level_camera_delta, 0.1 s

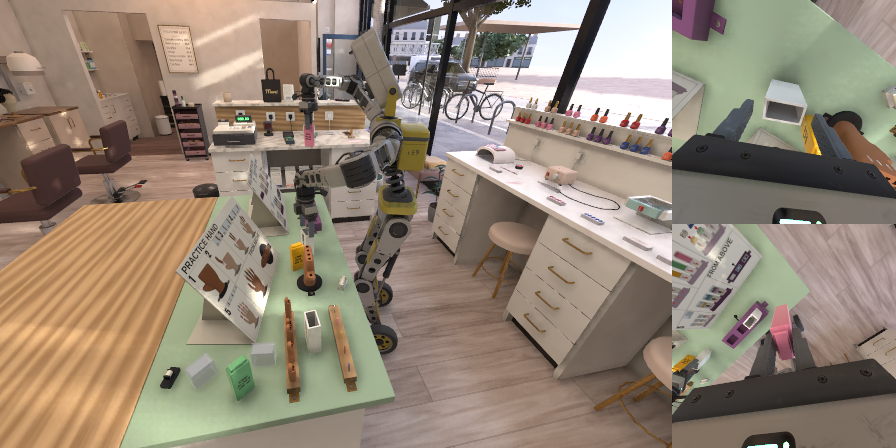R -133 298 1484, 0 100 0, 34 0 94, 23. L -104 578 943, 0 100 0, 45 0 -89, 82. Base. Camera 696, 1 51 86, 100 -2 0

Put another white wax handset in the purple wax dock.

R500500500500500500477 L500518500500498500500 B500500500
